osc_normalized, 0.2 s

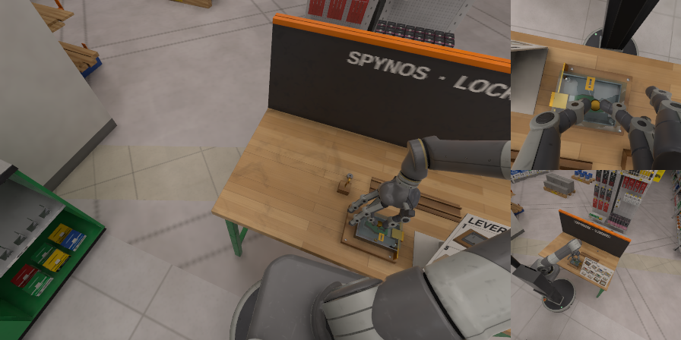R 409 -145 949, -36 1 -93, -3 100 2, 13, tips 0 -20 176, 30 94 176, 0 16 178, -30 94 176. Base. Head 17 58. Camera 7 177 1735, 51 16 -84, 29 -96 0

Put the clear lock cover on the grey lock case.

[0.006, -0.001, -0.013, -0.003, 0.013, 0.000, 1.00, 0.000, 0.000, 0.000, 0.000, 0.000, 0.000, 0.000, 0.000, 0.000, 0.000, 0.000, 0.000, 0.000, 0.000, 0.000, 0.000, 0.000]
